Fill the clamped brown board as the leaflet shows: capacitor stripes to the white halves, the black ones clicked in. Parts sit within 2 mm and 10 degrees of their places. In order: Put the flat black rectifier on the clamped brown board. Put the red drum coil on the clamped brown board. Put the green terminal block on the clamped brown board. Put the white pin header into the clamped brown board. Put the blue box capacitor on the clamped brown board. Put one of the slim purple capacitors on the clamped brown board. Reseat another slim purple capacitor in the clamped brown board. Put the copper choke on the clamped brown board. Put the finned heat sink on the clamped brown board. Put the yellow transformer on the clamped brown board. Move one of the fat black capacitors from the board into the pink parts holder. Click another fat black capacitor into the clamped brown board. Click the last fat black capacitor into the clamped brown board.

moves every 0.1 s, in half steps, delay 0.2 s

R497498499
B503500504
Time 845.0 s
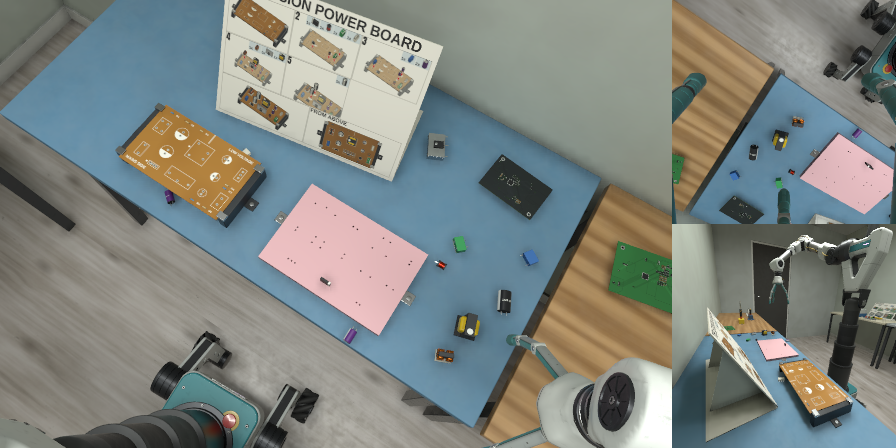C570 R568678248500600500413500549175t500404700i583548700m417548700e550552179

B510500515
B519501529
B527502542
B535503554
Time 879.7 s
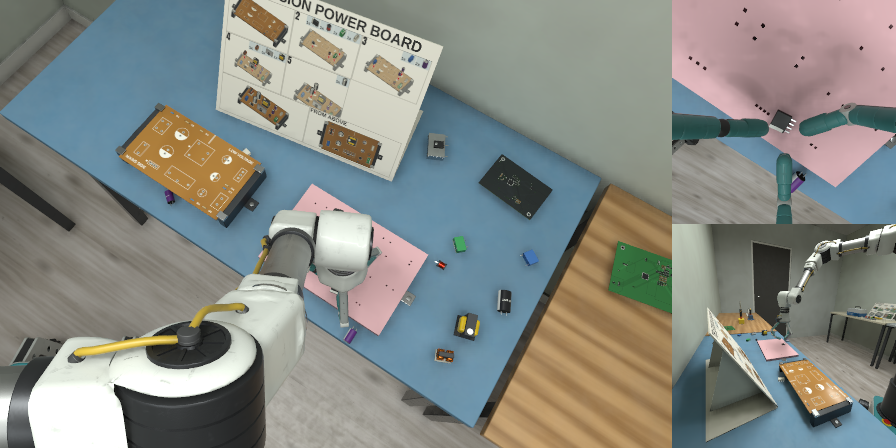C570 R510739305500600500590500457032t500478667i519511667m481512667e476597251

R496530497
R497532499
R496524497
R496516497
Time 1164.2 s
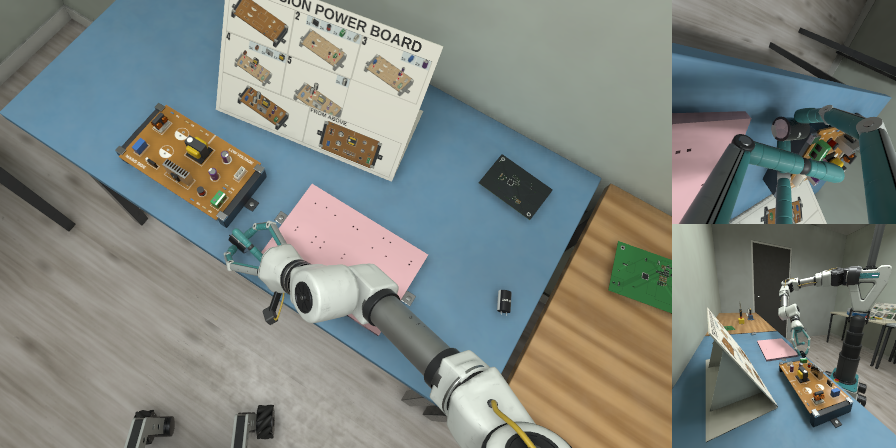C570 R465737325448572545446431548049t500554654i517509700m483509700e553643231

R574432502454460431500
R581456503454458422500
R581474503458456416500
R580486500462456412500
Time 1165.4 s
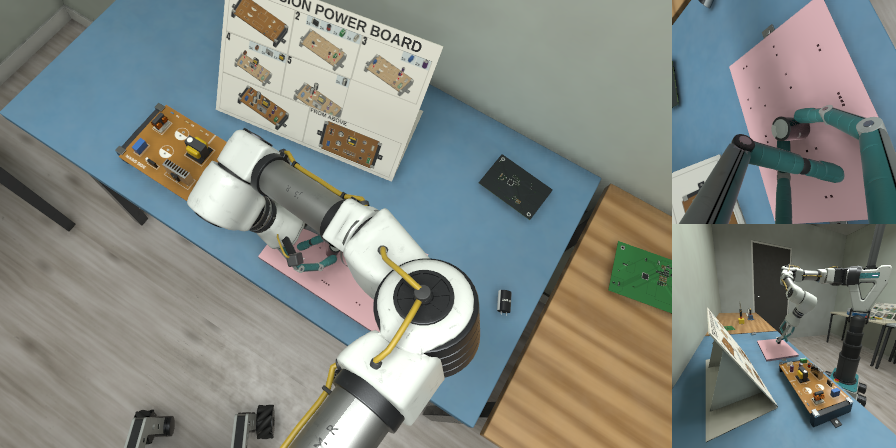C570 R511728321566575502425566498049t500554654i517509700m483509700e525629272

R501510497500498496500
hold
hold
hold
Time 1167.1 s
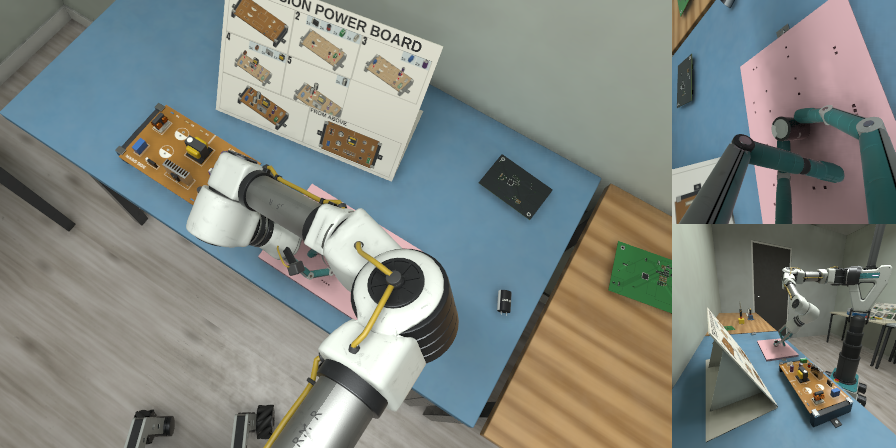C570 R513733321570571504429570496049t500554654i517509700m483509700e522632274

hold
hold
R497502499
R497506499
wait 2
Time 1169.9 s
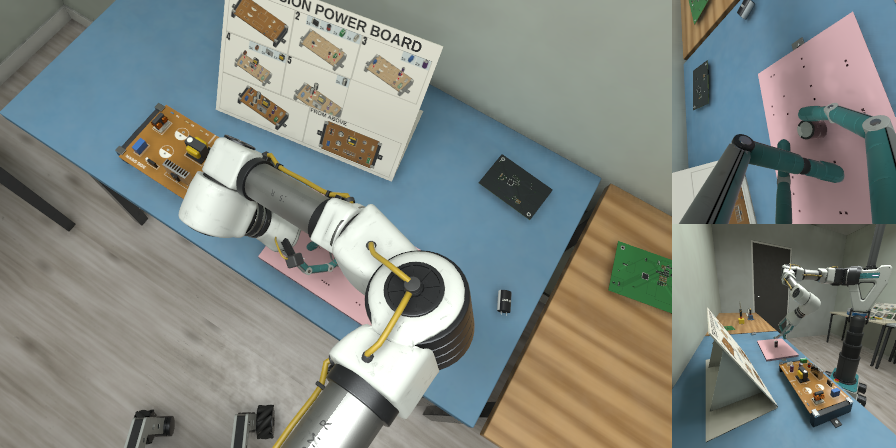C570 R513722321570572504428570497055t500554654i521512699m479512699e525627272

B498472530
B497461540
B497451549
B497445557
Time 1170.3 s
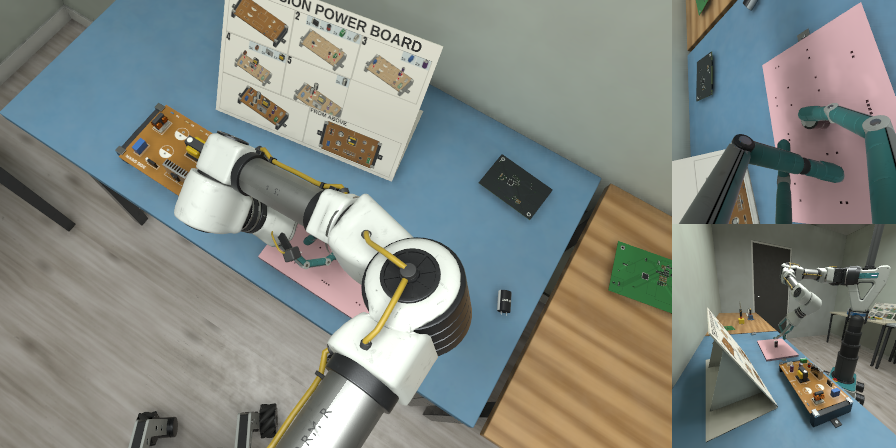C570 R511722327570571508429570492055t500554654i521512699m479512699e529627280

B497441563
B497439565
B497439565
B497441563
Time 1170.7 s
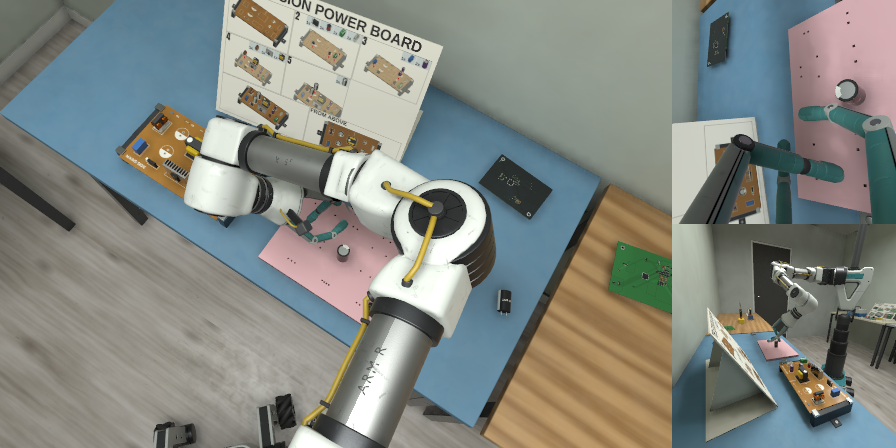C570 R512722343567572520431570480055t500554654i521512699m479512699e536627300

B497445558
B498452551
B498460542
B498470532
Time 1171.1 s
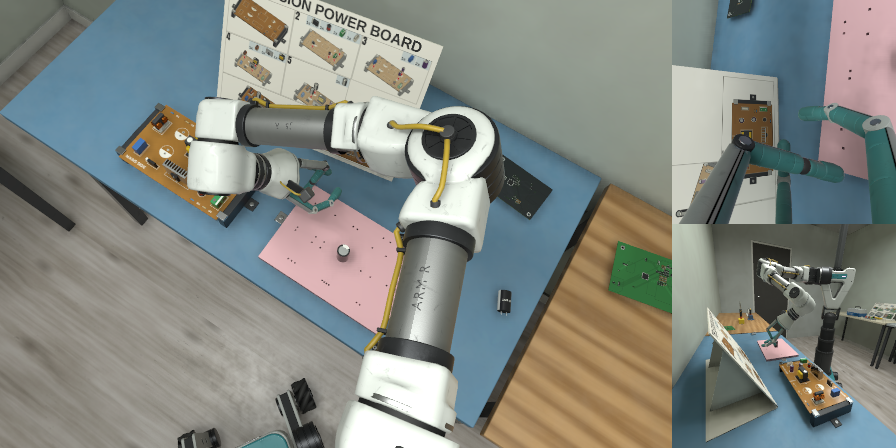C570 R507722358562572532436570467055t500554654i521512699m479512699e538627321

B498481521
hold
hold
hold
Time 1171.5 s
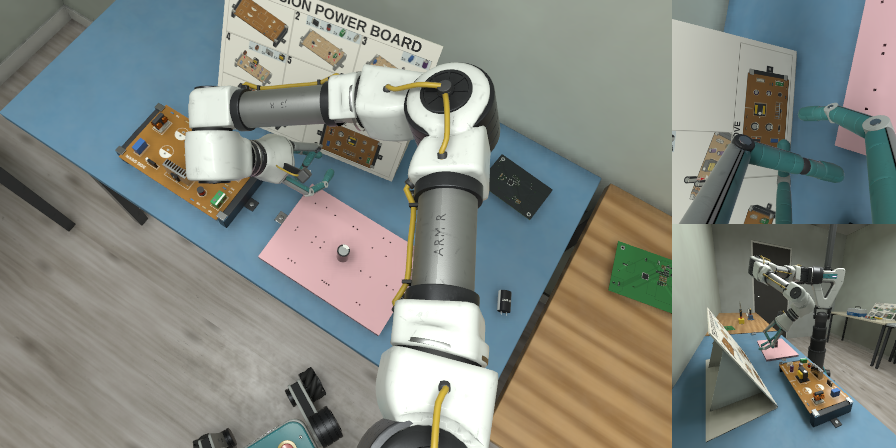C570 R504722365559572537439570462055t500554654i521512699m479512699e537627329

hold
hold
hold
R544484477488490517500e589476477 B500500500
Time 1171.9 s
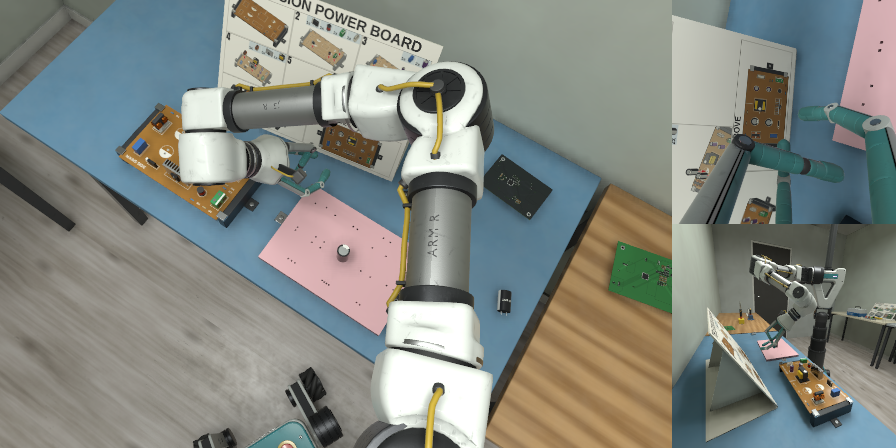C570 R502722364559571537440570462055t500554654i521512699m479512699e538627328

R584472453476480534500e679460443
R617468433467474547500
R626480424462470549500
R625488427457470549500
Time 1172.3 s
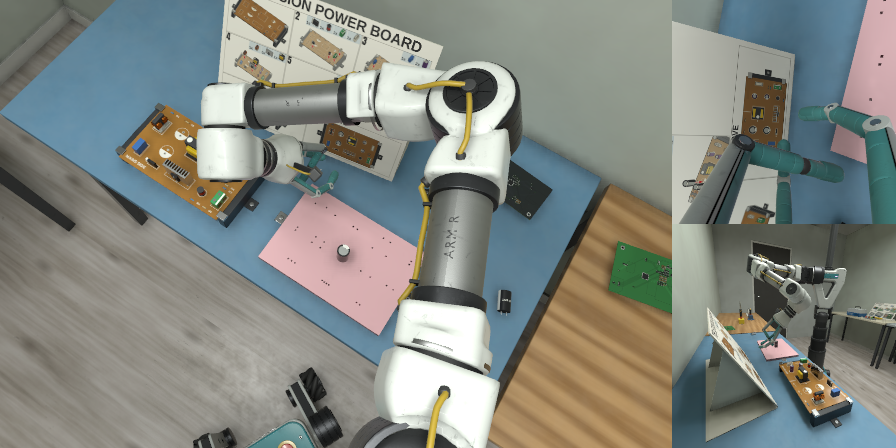C570 R511720360548581535435559452055t500554654i521512699m479512699e562622320

R626492429454470548500
R627492428451470546500
R630494429450468544500
R633496430447466543500e578536361
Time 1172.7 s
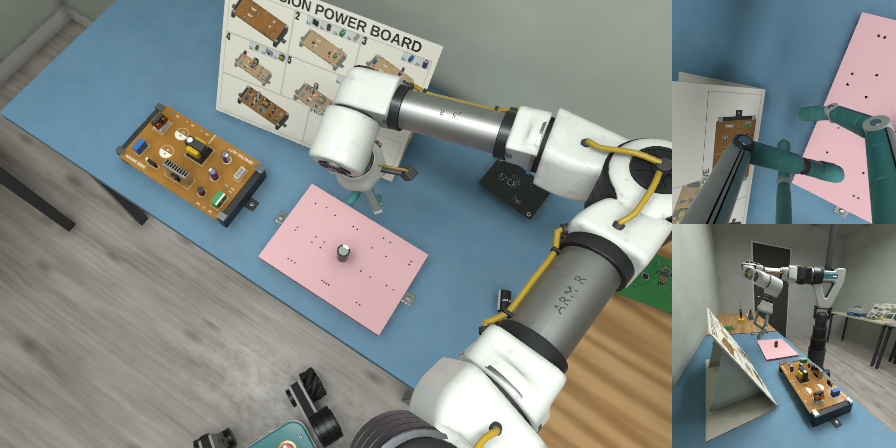C570 R531719347516597516434523429055t500554654i521512699m479512699e599627290

R633500430444466540500e548528402
R631502431440466537500e523516447
R629502432439466534500e505506487
R628502430437466530500
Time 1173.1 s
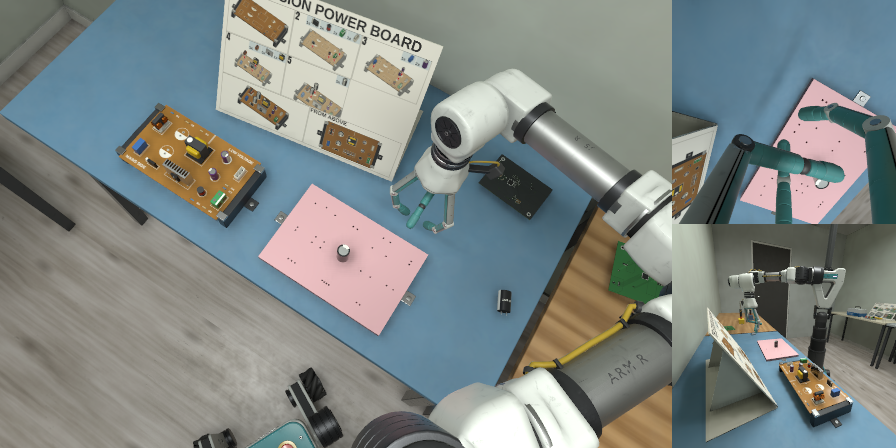C570 R553719332491598484449482416055t500554654i521512699m479512699e609632270

R627504428436466528500
R620516431436466524500
R609538437441468520500
R592562447449472513500
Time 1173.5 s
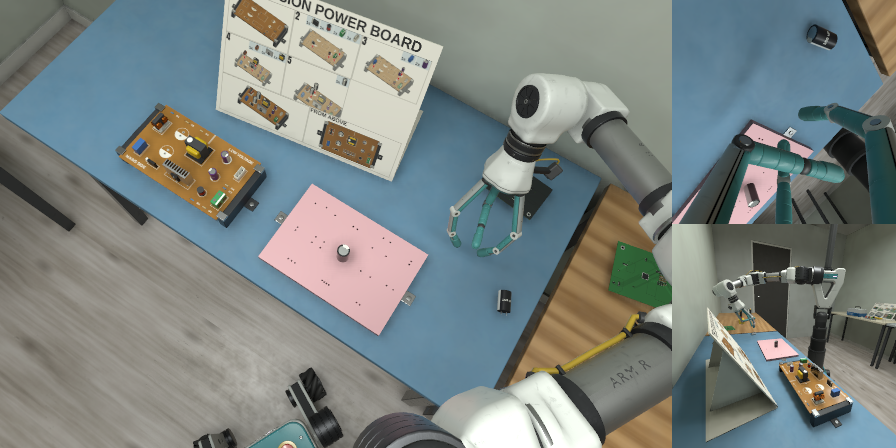C570 R575720318480582446472442423055t500554654i521512699m479512699e607631275

R565584460464480508500e426528604
R539582475479488503500e439542580
R516560483
R507532488497496499500
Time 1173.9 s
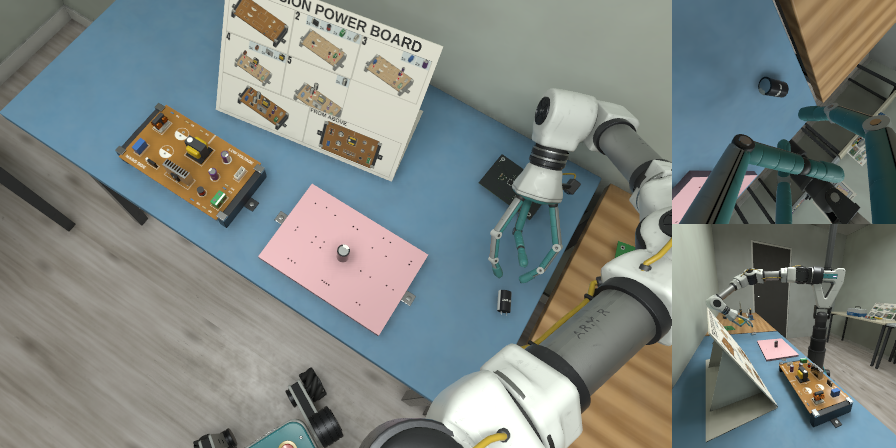C570 R590729309483561422488421440055t500554654i521512699m479512699e597633291

hold
hold
hold
R493518481502502499500
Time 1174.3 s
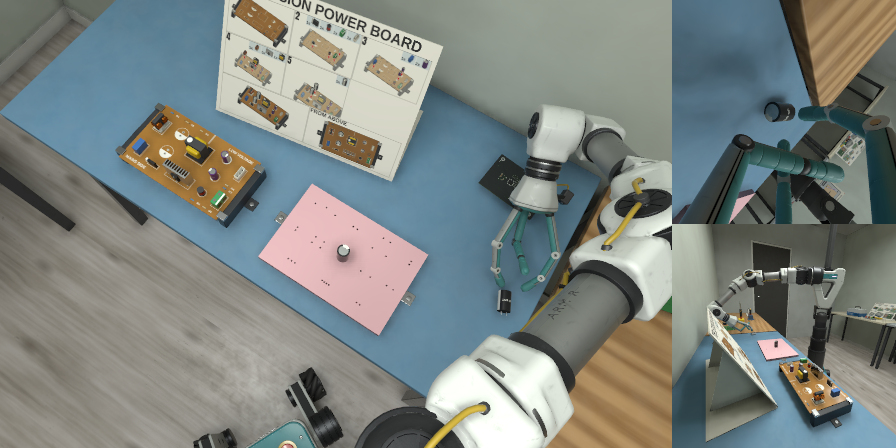C570 R592735307485559420490419442055t500554654i521512699m479512699e595635294

R491540467502504499500
R492546464
R493538472
R495522485
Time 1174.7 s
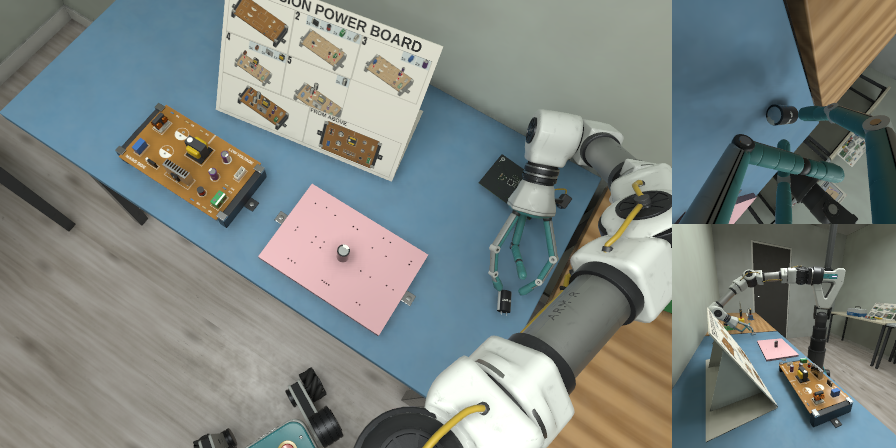C570 R591739304484559421489419442055t500554654i521512699m479512699e595636293

hold
hold
hold
hold
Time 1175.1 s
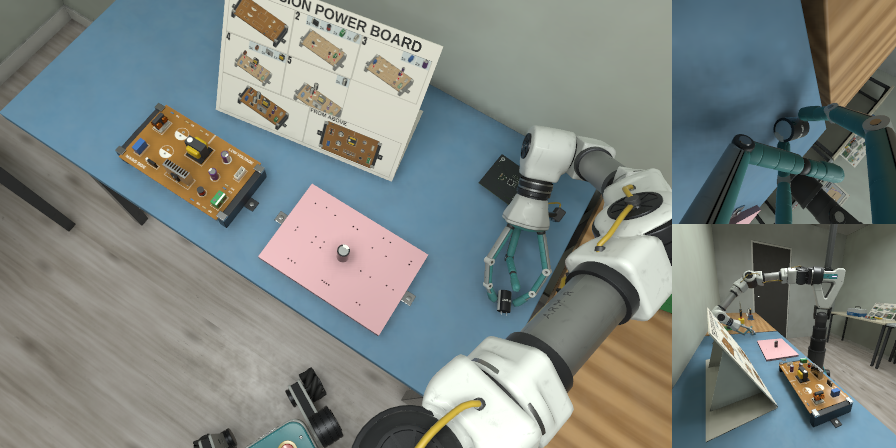C570 R591744302484559421489419442055t500554654i521512699m479512699e595637294

Ri497498500m503499500
hold
Ri497498500m503498500
Ri496498500m503498500
Rm503498500
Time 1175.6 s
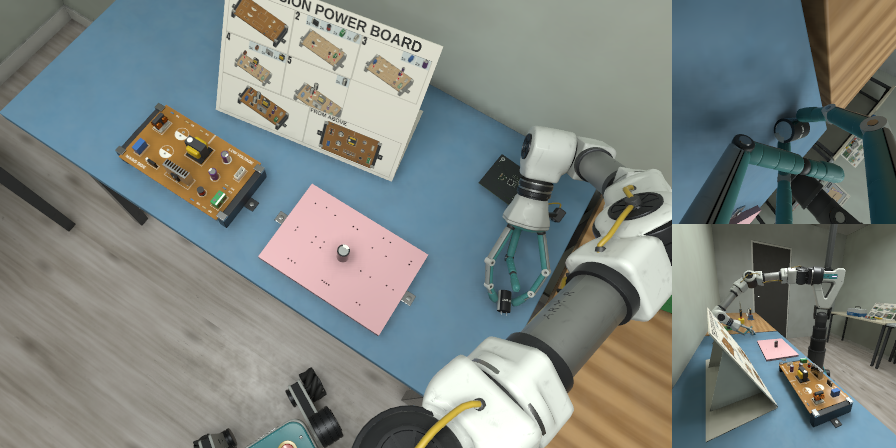C570 R591744302484559421489420442051t500554654i519510699m482511699e595637294

Ri496498500m503498500
Ri496498499m504499500
Ri495498499
Ri494498498m505499499
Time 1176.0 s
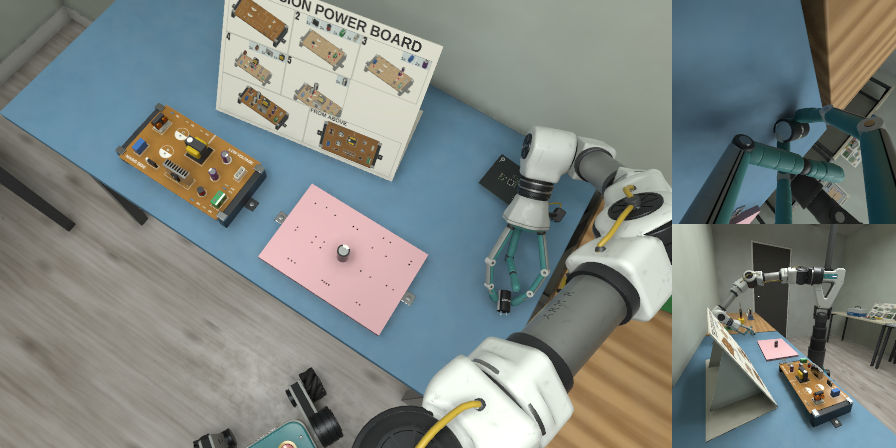C570 R591744302484559421489420442050t500554654i517510700m482510700e595637294

Rm506499498
Ri494498498m507499498
hold
hold
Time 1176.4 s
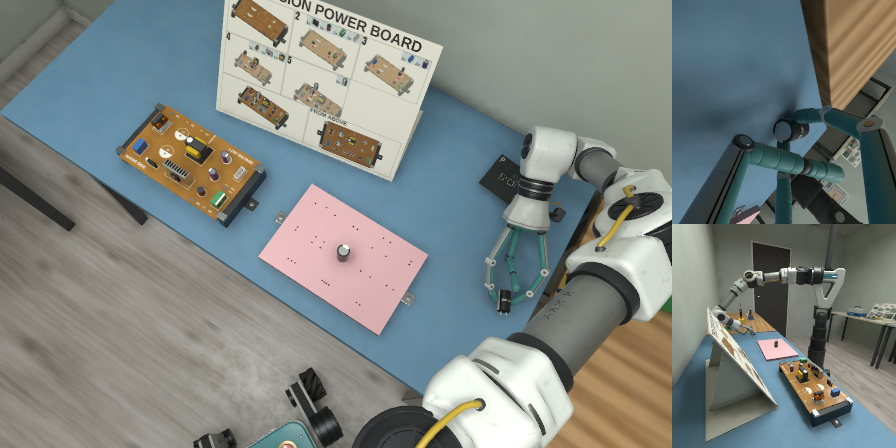C570 R591744302484559421489420442049t500554654i517509700m483510700e595637294

R498484496
R498474496
R498464496
R498464496
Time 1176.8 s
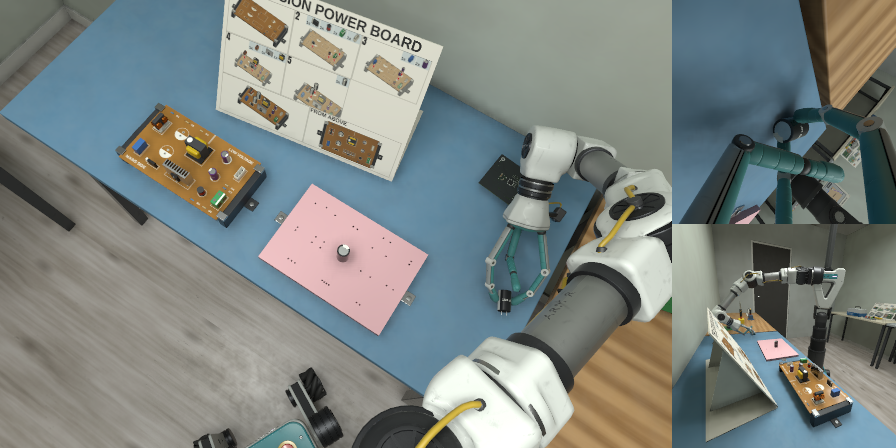C570 R591743302484559421488420442049t500554654i517509700m483510700e595637293

R498472496
hold
hold
hold
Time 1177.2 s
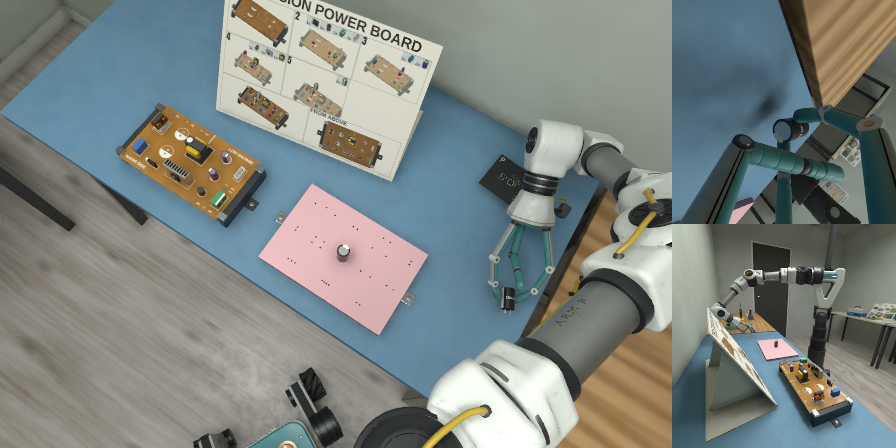C570 R591738302484560421488420441049t500554654i517509699m483510700e598634290

hold
R498448496
R498408496
R500412496
hold
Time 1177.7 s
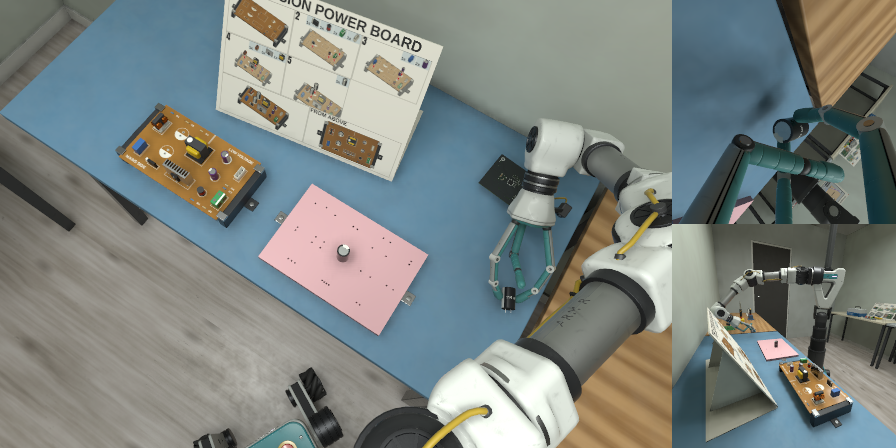C570 R591734302484559421489420442049t500554654i517508699m483510700e601632286

hold
hold
hold
R500496496 B501501500
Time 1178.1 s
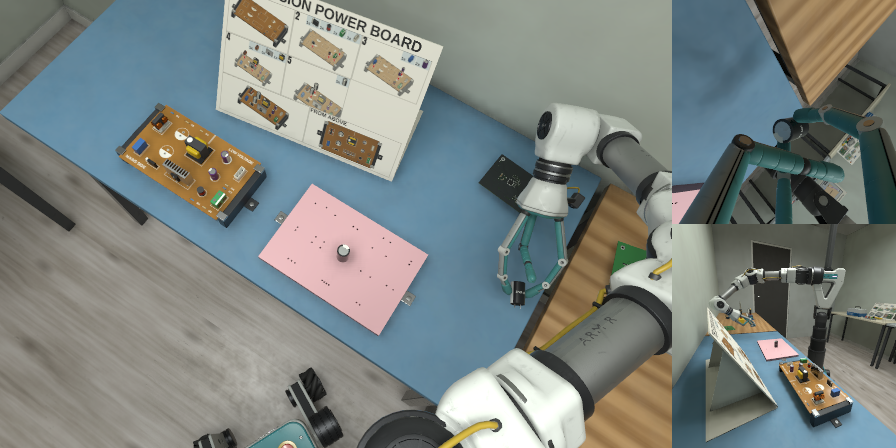C570 R591725302484560421489420441049t500554654i517509699m483510700e603630284

B505506500
B512515500
B521526500
B528535500
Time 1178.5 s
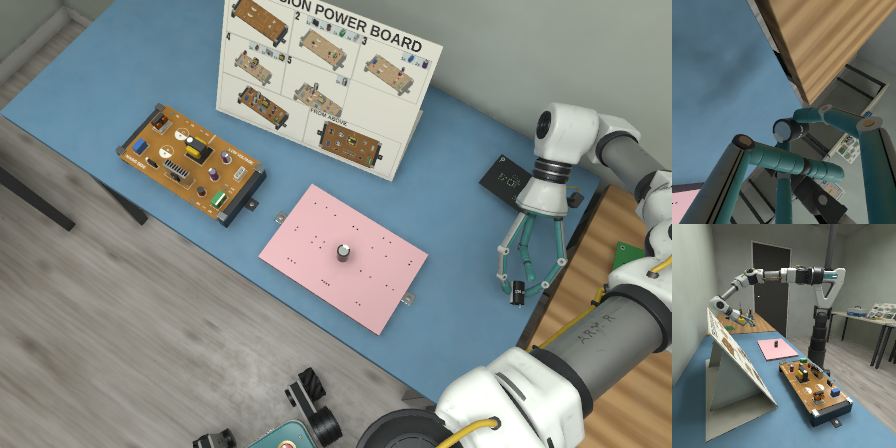C570 R590726302484559421489419442049t500554654i517509699m483510700e599630284

B534542499
B537546499
B538547500
B537545500
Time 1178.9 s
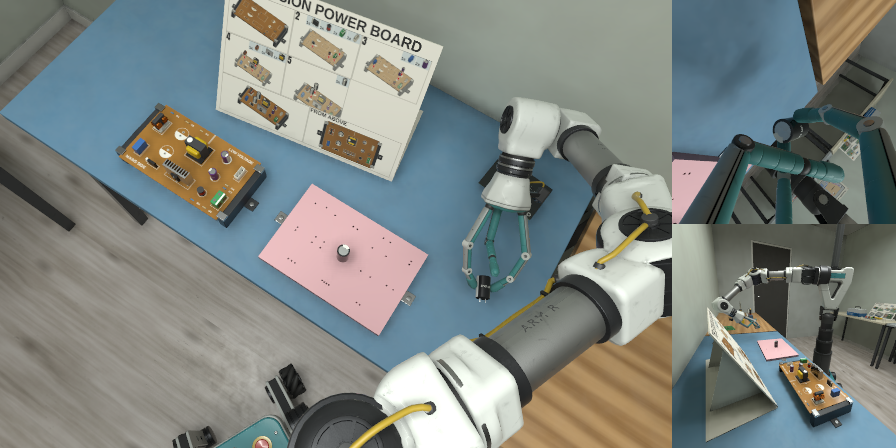C570 R569725305484560421488420442049t500554654i517509699m483510700e578630286

B534540500
B528533500
B521525500
B513515500
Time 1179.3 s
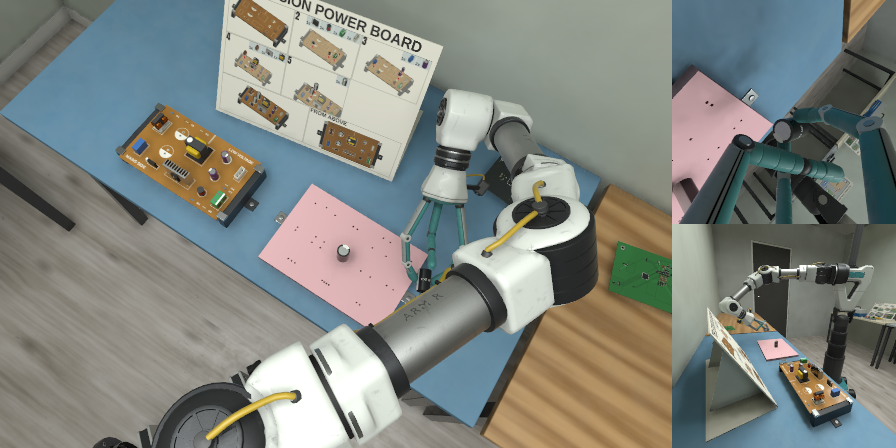C570 R543725308484560421488420442049t500554654i517509699m483510700e554630291

hold
hold
hold
hold
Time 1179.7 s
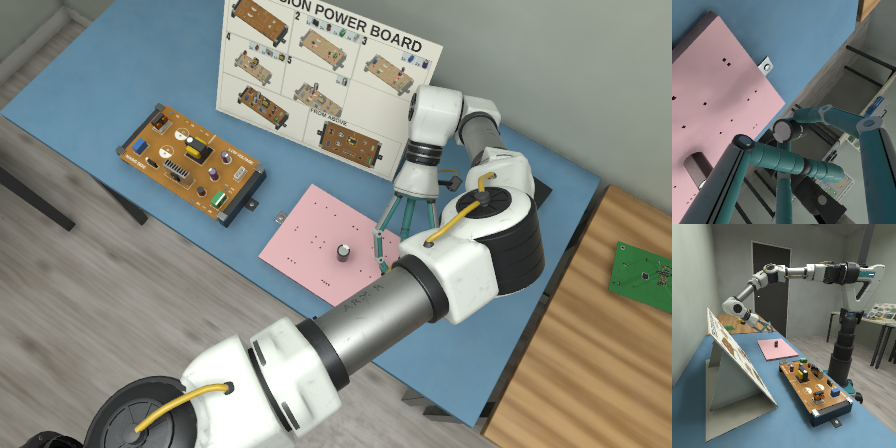C570 R537725309484559421488420442049t500554654i517509699m483510700e548631293

hold
hold
hold
hold
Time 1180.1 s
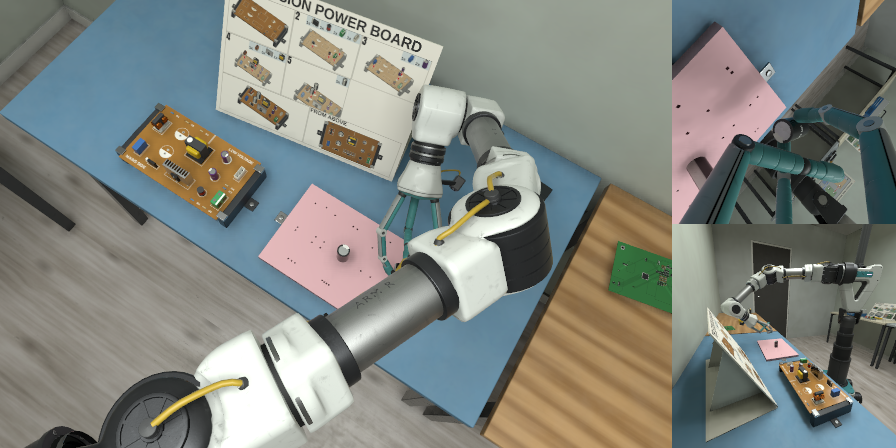C570 R538726310484559421488419442049t500554654i517509699m483510700e549630292

hold
R487478504518470500500
R474462510535440499500
R464456517548418504500
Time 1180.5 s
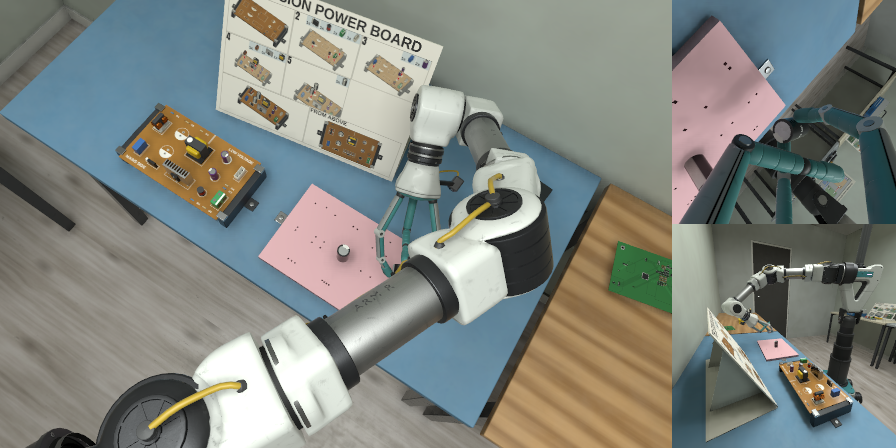C570 R537725310485560421489420441049t500554654i517508699m483510700e550630291

R465464519550412507500
R469474519549410514500
R473478517545410520500e532492423
R475482517542412528500e530496415
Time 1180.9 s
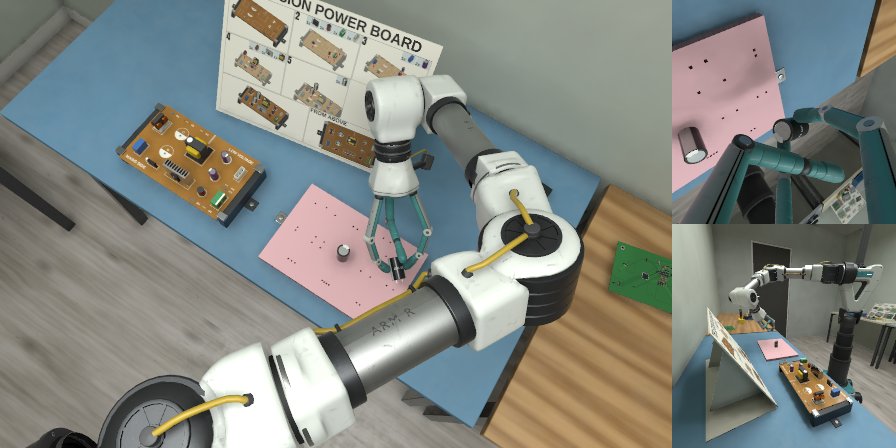C570 R534720314516579441524439424049t500554654i517508699m483510700e555626279

R476488516539412535500e529498404
R479492517532412540500e528498396
R482494518527412543500e523500396
R484494519522412547500e516504404
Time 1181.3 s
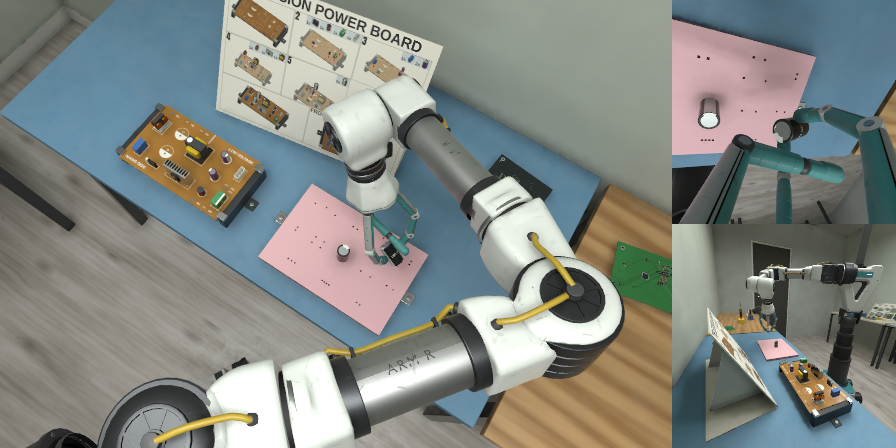C570 R530719320524594476571466439049t500554654i517508699m483510700e561625263

R486496522517410549500e509514422
R487496524509410551500e505518451
R487500528503410552500e501524488
R487506533494410552500e497528530
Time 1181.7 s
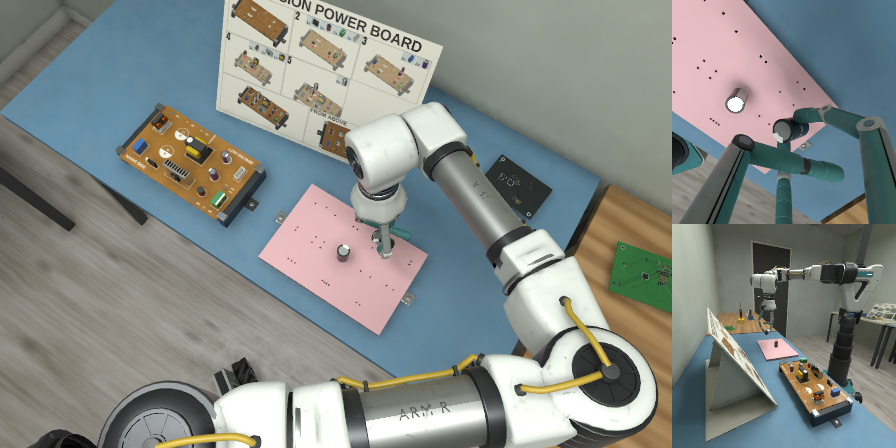C570 R526719325503600495599496484049t500554654i517509699m483510700e563627249

R486512536488410550500e492528571
R485516538481410549500
R481520540477410544500
R477536540471410541500
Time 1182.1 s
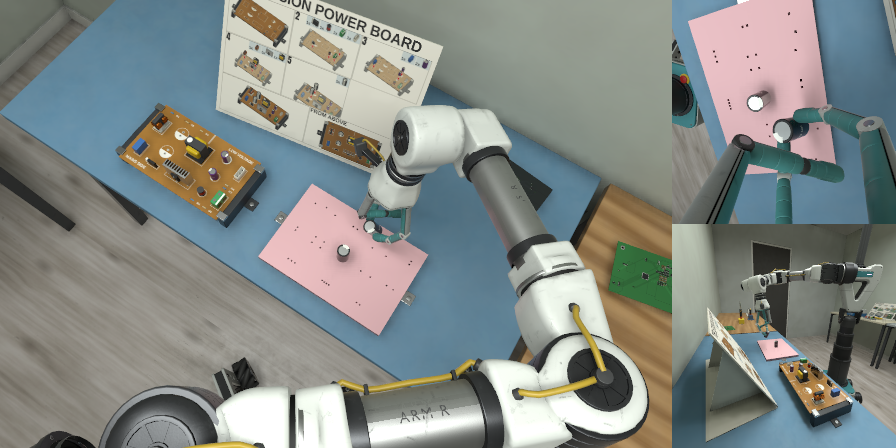C570 R522720330477596485589527535049t500554654i517509699m483510700e562631259

R474548539467414533500
R482550527476440520500
R490542511489470510500
R499526498
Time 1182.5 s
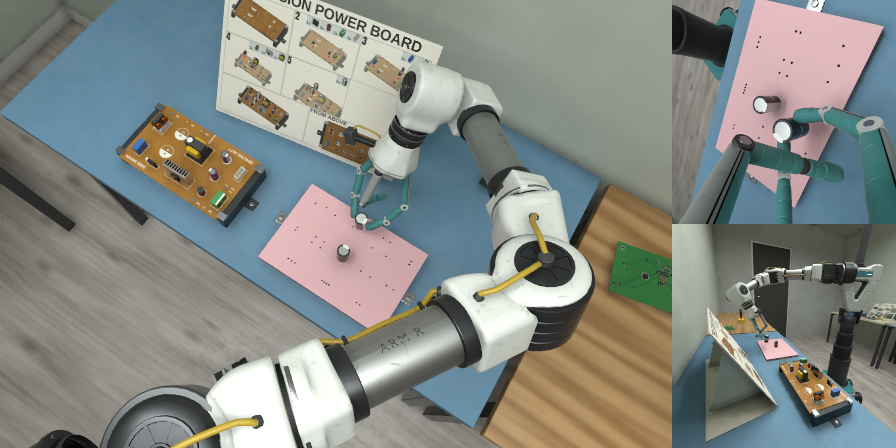C570 R519727335471584453552555566049t500554654i517509699m483510700e551630289

hold
R498500496
hold
hold
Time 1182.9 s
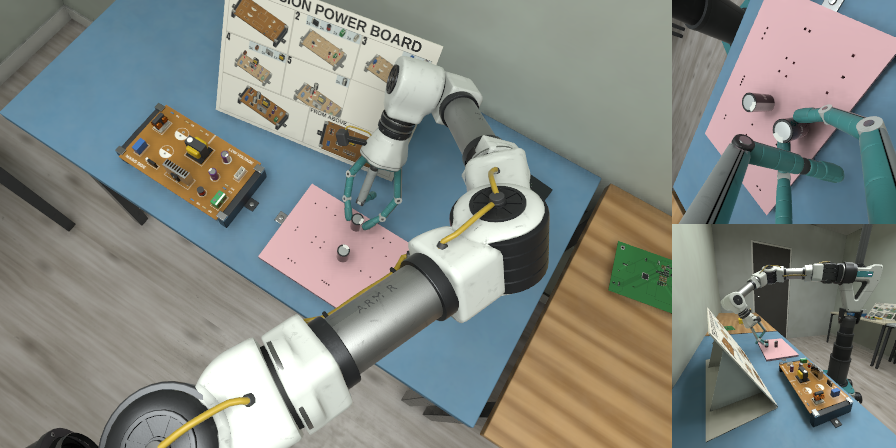C570 R518731336472582449545558568049t500554654i517509699m483510700e548630293

hold
hold
R498500496498498501500
R498504496497498504500
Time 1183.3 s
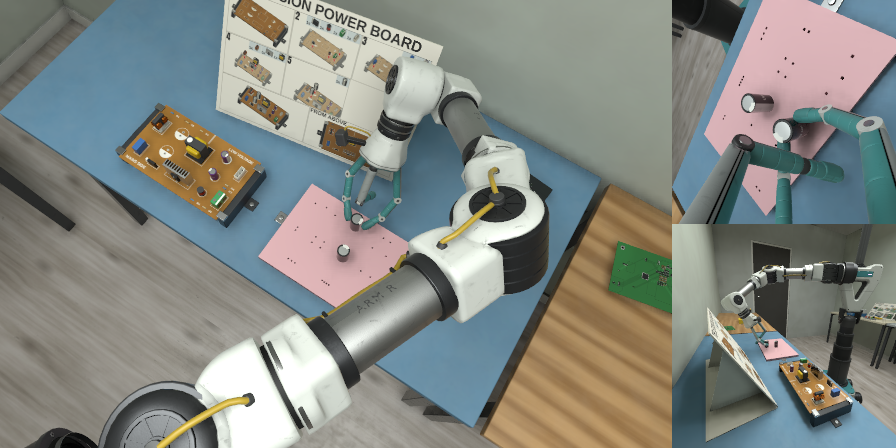C570 R518731336473582449545557568049t500554654i517509699m483510700e549630292

R498508496
R501508497
R501504497
hold
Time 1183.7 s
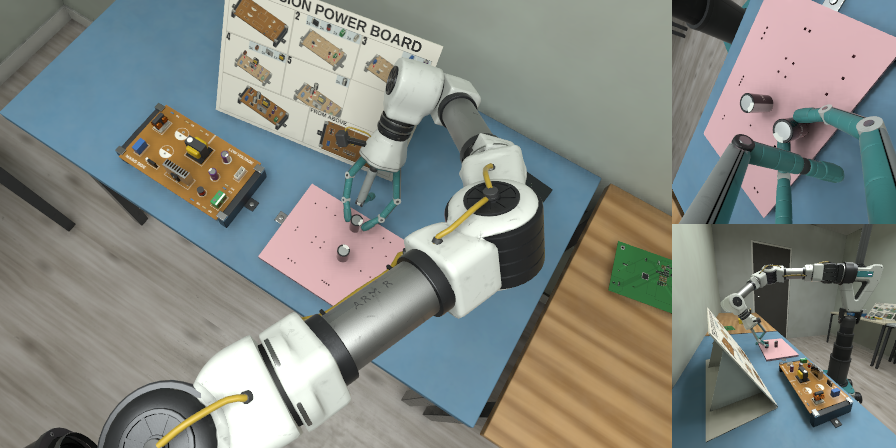C570 R518733335472580448544559568049t500554654i517509699m483510700e547630294

R498498496
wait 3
R498500496
R498504496
R498504496
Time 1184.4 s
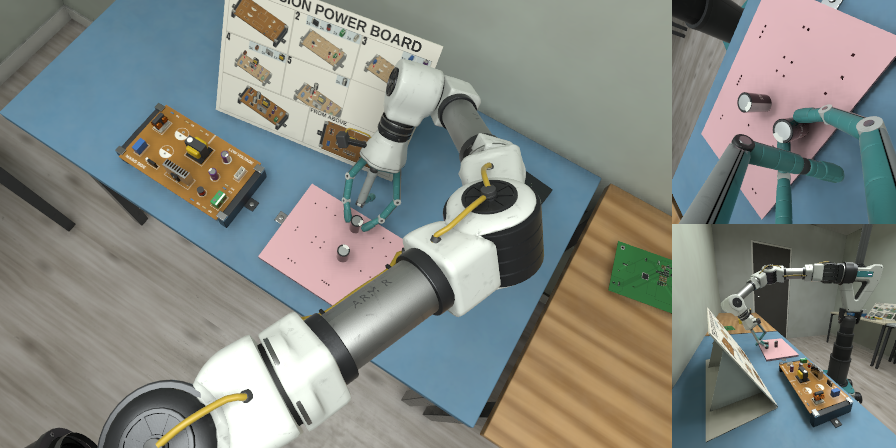C570 R518734335472581448544559568049t500554654i517509699m483510700e547630294

hold
hold
hold
hold
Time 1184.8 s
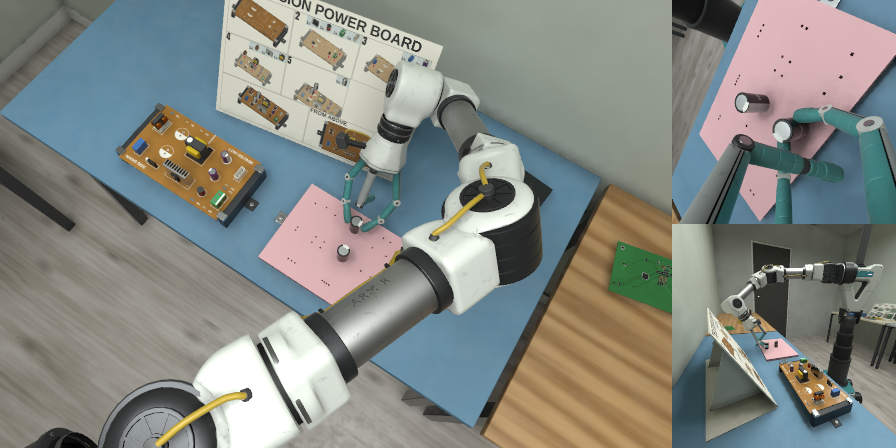C570 R518735335472581448544559568049t500554654i517508699m483510700e547630295

Ri503502500m497502500
hold
Ri502501499m498501499
Ri503502499m497502499
Ri504503500m496502500
hold
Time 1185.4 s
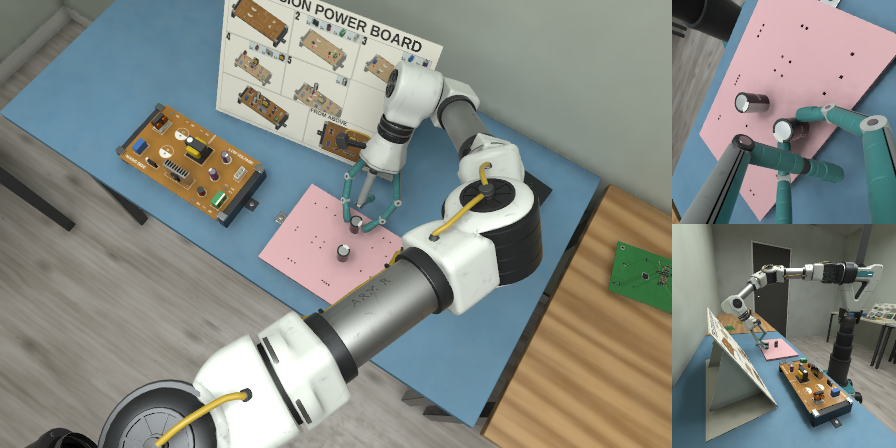C570 R518735335472581448544559568053t500554654i520510699m480511699e547630295

hold
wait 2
R499472498
R498444496504498498500
R495416494518490491500
